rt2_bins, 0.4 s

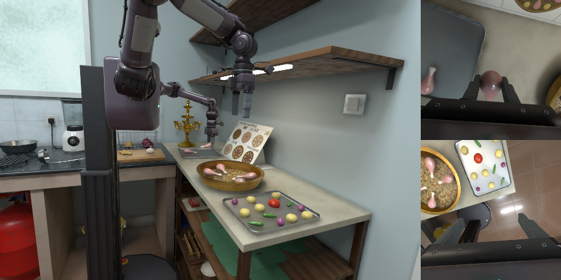R 421 -290 374, 0 0 -100, 0 -100 0, 110. L 456 415 110, 0 1 -100, 32 -95 -1, 41. Base. Camera 203 -962 410, 18 97 -19, 98 -17 5

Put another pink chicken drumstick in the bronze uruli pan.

0 128 128 128 128 128 128 0 158 60 128 127 128 153 165 128 128 128
